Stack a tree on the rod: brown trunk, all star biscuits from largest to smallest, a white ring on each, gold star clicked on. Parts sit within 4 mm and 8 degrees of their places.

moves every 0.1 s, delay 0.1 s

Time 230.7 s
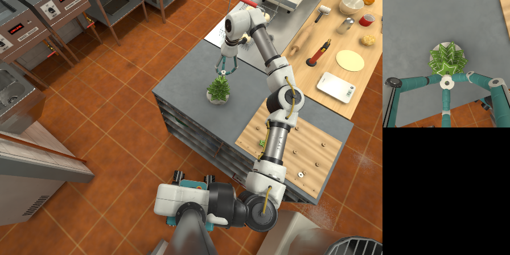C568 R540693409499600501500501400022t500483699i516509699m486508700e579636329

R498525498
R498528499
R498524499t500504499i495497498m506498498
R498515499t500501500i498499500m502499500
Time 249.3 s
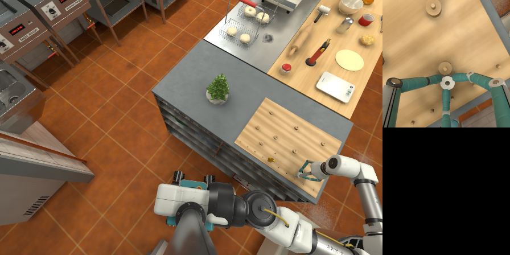C568 R648748279500600499480499402021t500485699i516509700m485508699e629650195

R488462513
R476461525
R466466538
R461472546500500500500
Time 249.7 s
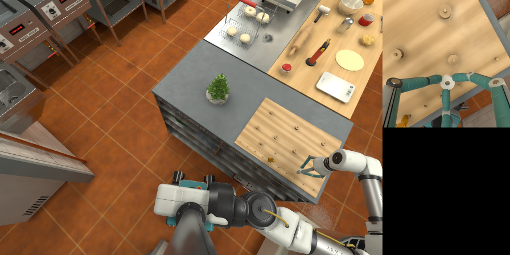C568 R643737284500600500480500402021t500485699i516509700m485508699e629649196

R458475549
R458476549
R457477549500500499500
R457477549
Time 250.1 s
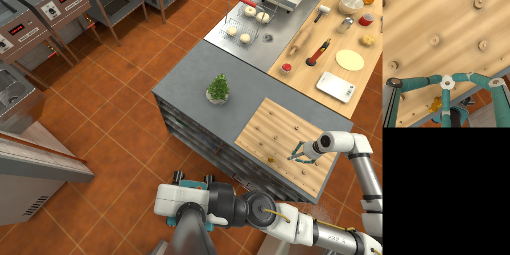C568 R630728301501600500480500402021t500485699i516509700m485508699e635649210

R457477549
R457476549501500500500
R457477549
R457477548e503498561
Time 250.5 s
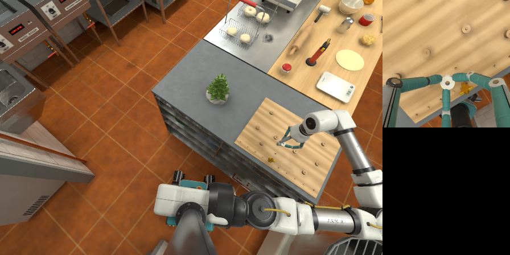C568 R614720320502600500480500402021t500485699i516509700m485508699e641650236

R457476548e498495563
R457476548e495493563
R457476548501500499500e491492562
R458476548e486492562
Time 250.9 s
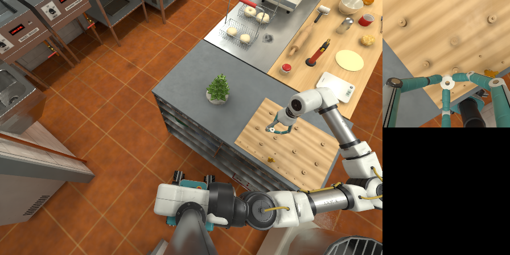C568 R601714335501600500480500402021t500485699i516509700m485508699e640650253

R458476548e484492560
R457476548e479490558
R457477548
R457477548
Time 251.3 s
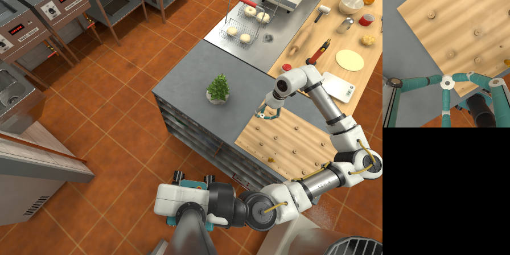C568 R587705352502600500479501402021t500485699i516509700m485508699e634646276

R457477548
R457476548501500499500
R458476548
R458476548
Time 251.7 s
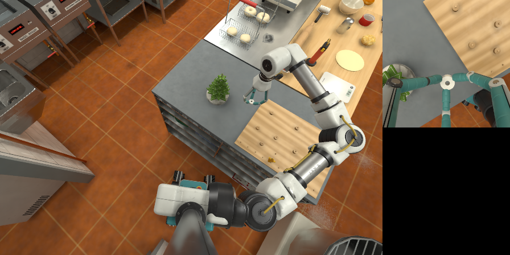C568 R571697371503600500480501402021t500485699i516509700m485508699e620641300

R457477548
R457478548
R456482549502500499500
R456486549
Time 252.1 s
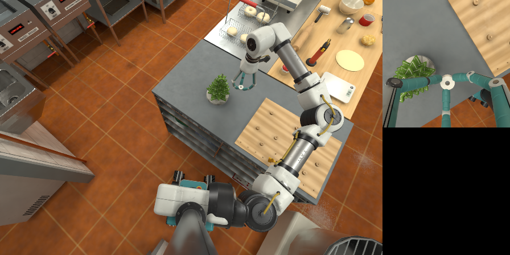C568 R557690388503600500479501402021t500485699i516509700m485508699e603636316

R455491550
R457497548
R465506540
R474513528
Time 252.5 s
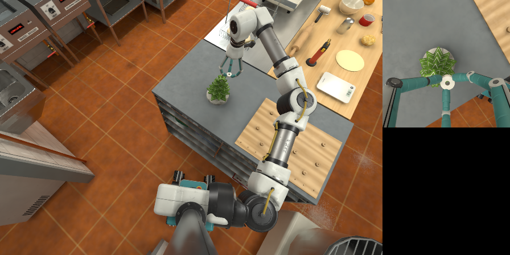C568 R543688405503600501479501402021t500485699i516509700m485508699e582634327

R486512514
R494506505
Ri491496497m507497498
hold
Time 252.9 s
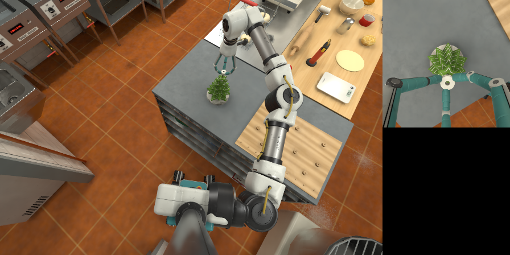C569 R540692409504600501479502402021t500485699i516509700m485508699e578635329

hold
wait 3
R498498497
hold
hold
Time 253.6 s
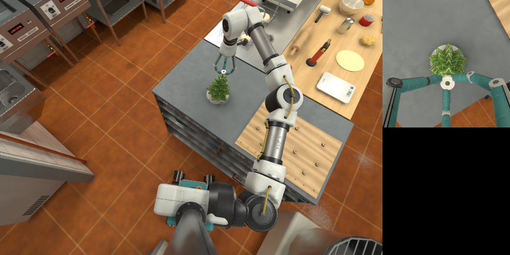C568 R540692409504600502479503402021t500485699i516510699m485509699e578635329

hold
hold
R500501499499500502500
R500503500498500504500
R501507500
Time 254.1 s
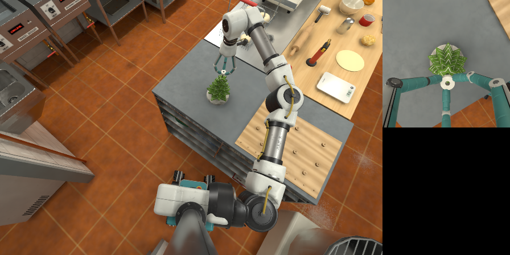C568 R540692409502600501479502402021t500485699i516510699m485509699e578636329

R500509499
R499513498
R498515498
R499515499
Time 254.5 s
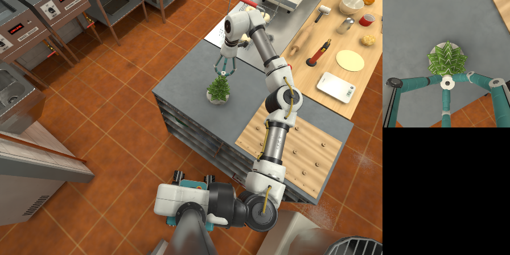C568 R540695409500600500479500402021t500485699i516510699m485509699e579637329

R499512499t500504499i494496498m505497498
R499507499t500501500i498499500m502499500
Rt500499500i501500500m499500500
Rt500499500i501501500m499501500
